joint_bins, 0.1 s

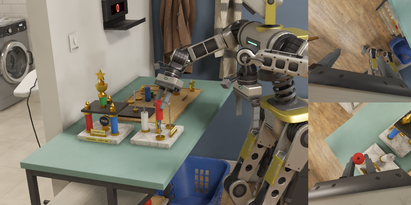R joints 62 27 -66 109 -136 83 46, 498 -31 171, 51 24 -82, 43 -90 0, 29. L joints 126 88 -115 128 98 -98 40, 308 351 229, 0 0 -100, 0 -100 0, 110. Torso joints 413. Base. Camera 937 1616 793, -23 -91 -34, -96 26 -5

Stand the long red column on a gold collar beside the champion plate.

122 129 124 125 121 121 128 44 128 128 128 128 128 128 128 255 128 128 128 128
